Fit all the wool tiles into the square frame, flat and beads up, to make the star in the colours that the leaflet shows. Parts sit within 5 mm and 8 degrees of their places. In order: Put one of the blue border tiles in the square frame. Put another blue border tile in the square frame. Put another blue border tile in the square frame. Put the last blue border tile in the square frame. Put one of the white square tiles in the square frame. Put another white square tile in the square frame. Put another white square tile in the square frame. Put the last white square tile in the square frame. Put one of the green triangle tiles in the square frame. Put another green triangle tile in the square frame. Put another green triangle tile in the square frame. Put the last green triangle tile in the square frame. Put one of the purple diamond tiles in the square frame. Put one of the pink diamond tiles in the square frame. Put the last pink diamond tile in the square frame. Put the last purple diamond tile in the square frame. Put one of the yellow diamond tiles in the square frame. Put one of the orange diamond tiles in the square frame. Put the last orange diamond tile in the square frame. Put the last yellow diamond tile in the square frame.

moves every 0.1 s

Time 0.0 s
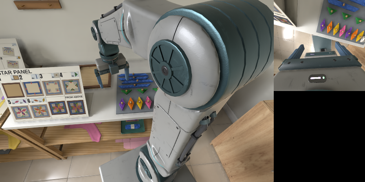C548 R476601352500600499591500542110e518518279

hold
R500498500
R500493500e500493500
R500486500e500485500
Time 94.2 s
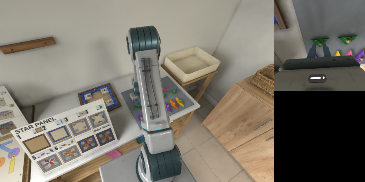C548 R505688383502600499590499544024e506549346

R503512499
R503513500
R501510500
R500506500
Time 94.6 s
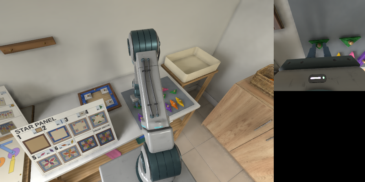C548 R505693382502600499590499544024e506553349

R500502500
hold
hold
R500500500500500500476
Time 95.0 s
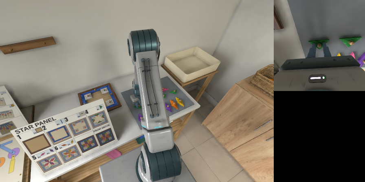C548 R505693382502600499590499544024e506553349

hold
hold
hold
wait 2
R500493500
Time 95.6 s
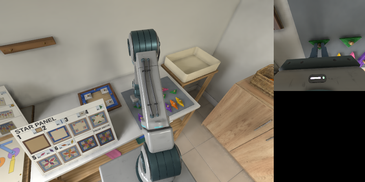C548 R505693382502600499590499544012e506553349

R498485501
R488478505
R476477509
R462481514
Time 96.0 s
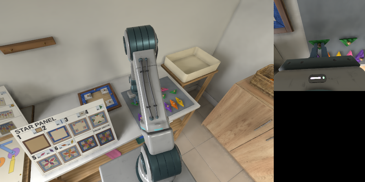C548 R499684385502600499590499544012e503548344

R453489517
R449495519500499501500
R449498520
R450499520
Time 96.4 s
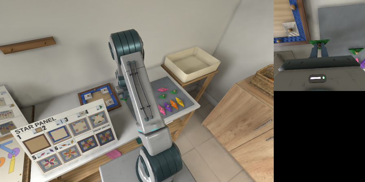C548 R477682394501600499590499544012e492551343

R449500520
R449500520
R449500520
R449500520
